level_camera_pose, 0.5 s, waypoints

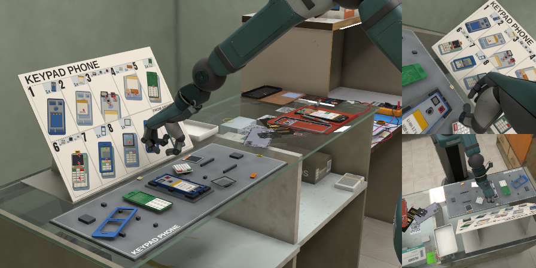R -91 476 1197, 1 100 3, -91 -1 42, 6, tips 17 32 106, 18 62 108, 6 43 74. Camera 534, 0 33 94, 100 1 0
R477619549501600503409499542006t500500500i500500500m500500500

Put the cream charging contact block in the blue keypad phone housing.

R463627544498597522401495513006t500499499
